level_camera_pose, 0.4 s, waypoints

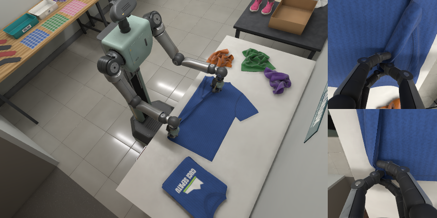R -142 1432 678, -16 98 12, 81 20 -55, 0, tips 0 -4 143, 23 -4 144, 0 14 148, -23 -7 141. L 218 1423 1039, -13 99 9, -82 -16 54, 0, tips 0 2 142, 23 10 141, 0 -14 149, -23 8 141. Base. Camera 2266, -12 84 53, 99 14 0
R465858419484598512581520445000t500500500i500500500m500500500r500500500 L554856510487599509418484554000t500500500i500500500m500500500r500500500 B500500500

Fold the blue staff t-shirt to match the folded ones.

R465859419482597513580523445000t500519488i500493496m500482493 L555859509483598512418479554000t500483489i500502499m500520492 B500501500
